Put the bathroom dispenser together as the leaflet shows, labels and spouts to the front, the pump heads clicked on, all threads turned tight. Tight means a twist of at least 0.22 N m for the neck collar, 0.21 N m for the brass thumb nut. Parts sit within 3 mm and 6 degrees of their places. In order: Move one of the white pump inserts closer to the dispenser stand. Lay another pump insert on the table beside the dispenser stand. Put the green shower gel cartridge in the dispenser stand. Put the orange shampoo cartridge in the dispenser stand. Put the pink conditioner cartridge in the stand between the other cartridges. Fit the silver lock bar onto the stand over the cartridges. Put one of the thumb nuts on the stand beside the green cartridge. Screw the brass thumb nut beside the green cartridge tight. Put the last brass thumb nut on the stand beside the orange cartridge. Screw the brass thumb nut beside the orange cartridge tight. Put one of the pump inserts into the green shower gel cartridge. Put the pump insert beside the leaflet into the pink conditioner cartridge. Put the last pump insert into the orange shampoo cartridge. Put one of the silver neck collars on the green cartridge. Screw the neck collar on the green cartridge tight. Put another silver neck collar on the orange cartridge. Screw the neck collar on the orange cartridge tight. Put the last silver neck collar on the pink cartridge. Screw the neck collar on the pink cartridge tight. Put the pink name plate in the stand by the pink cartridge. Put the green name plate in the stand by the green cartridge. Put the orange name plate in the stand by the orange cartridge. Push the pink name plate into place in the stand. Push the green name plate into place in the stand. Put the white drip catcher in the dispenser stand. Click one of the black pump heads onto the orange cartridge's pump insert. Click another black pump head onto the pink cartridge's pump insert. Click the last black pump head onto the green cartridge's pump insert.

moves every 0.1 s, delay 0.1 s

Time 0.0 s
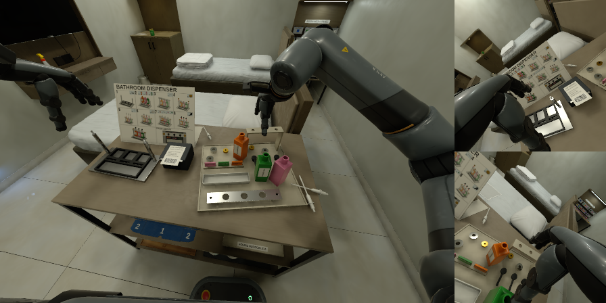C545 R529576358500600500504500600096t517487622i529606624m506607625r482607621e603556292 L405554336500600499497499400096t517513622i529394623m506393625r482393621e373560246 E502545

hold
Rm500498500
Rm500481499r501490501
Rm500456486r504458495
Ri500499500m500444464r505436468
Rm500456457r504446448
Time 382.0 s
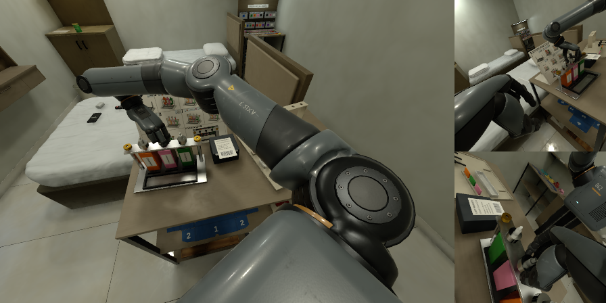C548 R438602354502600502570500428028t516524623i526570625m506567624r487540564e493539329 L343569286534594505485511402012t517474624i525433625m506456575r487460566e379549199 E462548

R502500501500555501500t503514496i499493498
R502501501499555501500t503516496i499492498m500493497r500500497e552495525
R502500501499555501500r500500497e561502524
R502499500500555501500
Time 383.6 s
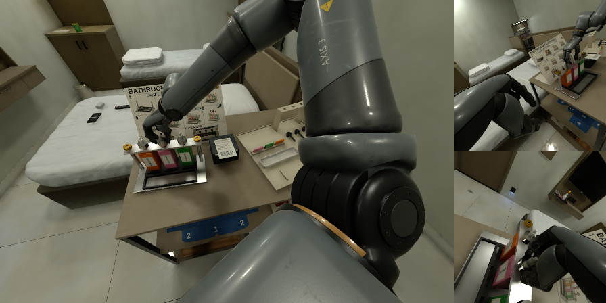C548 R439602353501600500402501518026t516525623i526569624m506567624r486542556e530501325 L343568286534594505485511402012t517474624i525433625m506456575r487460566e379549198 E462548

R501500499500509500500t503511498i499494499m500495499r500501500
R501500499500510500500t503510498
R500500499500510500500t504512498
R500500500500510500500t503513497i499492498m500493498
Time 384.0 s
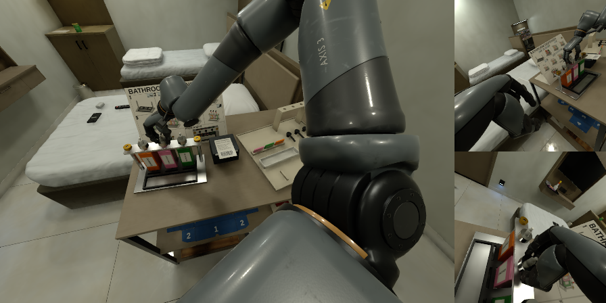C548 R439603353501600500405501532027t516525623i526570625m506568624r486543556e533502327 L343569286534594505485511402012t517474624i525433625m506456575r487460566e379549198 E462548

R500500500500510500500t503515496i499491498m500492497e511512509
R500500499500513500500
R500500499500528500500t502510498i499494499m500496499e509523515
R500500500500545500500t502511497i499493498m500495498
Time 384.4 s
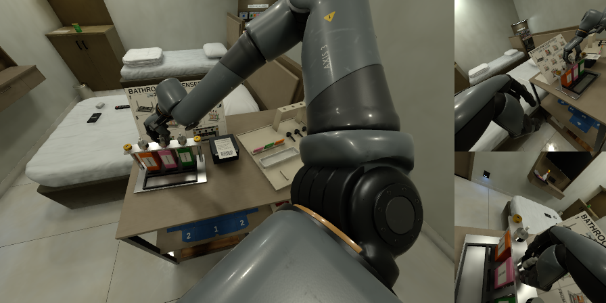C548 R439603354501600500412501548026t517525623i526570625m506567624r486543556e537507330 L343569286534594505485511402012t517474624i525433625m506456575r487460566e379549198 E462548

R500500500500554501500t503513497i499492498m500494498
R498500499501555501500t502515496i499491498m500493497
R498500499501555500500
R498499500501555500500t502517496i499490498m500492498e450500488
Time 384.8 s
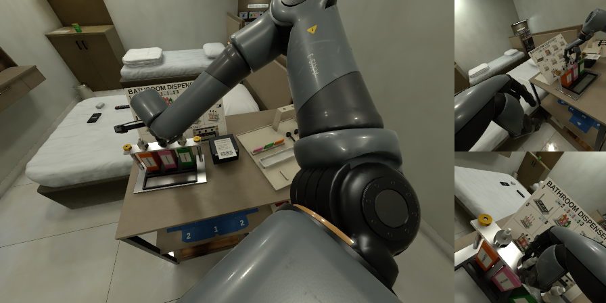C548 R439603354500600500468500595027t517525623i526570624m506567624r486543556e529512333 L343569286534594505485511402012t517474624i525433625m506456575r487460566e379549198 E462548

R499500500500555500500
R499500499500555499500
R499500499500555499500e456512485
R499500499500555500500e459513484
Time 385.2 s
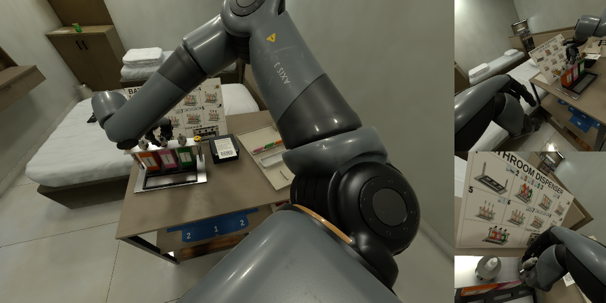C548 R438602354500600501549499587026t516525623i526569625m506567625r486543556e509514329 L343568286534594505485511402012t517474624i525433625m506456575r487460566e379549199 E462548

R499500499499555500500
R500501500499553500500e468520487
R501501500499545499500e465508474
R499501499499535500500t504518495m500492497e464501466
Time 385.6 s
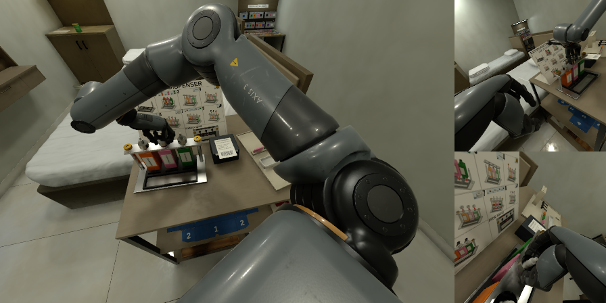C548 R439602354501600502597499523026t516525623i526569625m506567625r486543556e494522323 L343569286534594505485511402012t517474624i525433625m506456575r487460566e379549198 E462548

R498500499500520501500e477500476
hold
R500500501t503515496i499492498m500494498
Rt502512497i499493498m500495498
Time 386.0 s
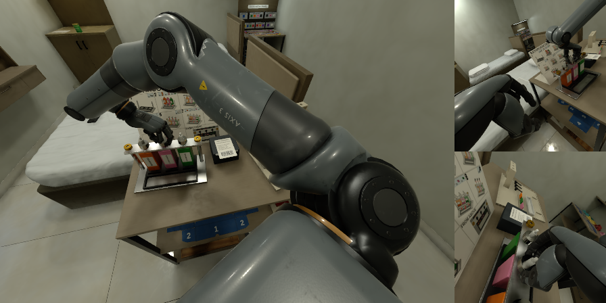C548 R439602354501600502599499490026t517525623i526569625m506566624r486543556e484522314 L343569286534594506485511402012t517474624i525433625m506456575r487460566e379549199 E462548

hold
Rt502509498i500495499m500496499
R500500500500499500500t501503500i500498500m500499500
R500500500500498500500t500499500i500501500m500501500
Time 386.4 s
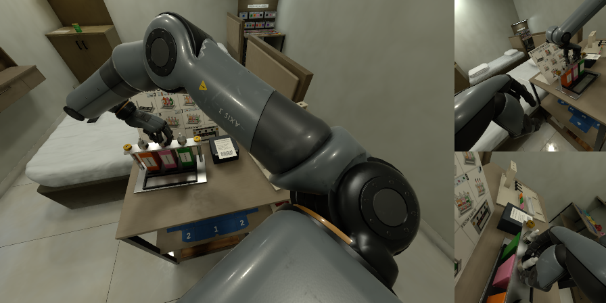C548 R438602354501600501600499490027t517525623i526569624m506567624r486543556e484522314 L343569286534594505485511402012t517474624i525433625m506456575r487460566e379549199 E462548

R500500500500497500500t500499500i500501500m500501500
R500500500500495500500t500498500i500502500m500502500e503499504
R500500500500488500500t500498500i500502500m500502500e507494505
R500500500500478500500t500496500i500504500m500507500r500499502
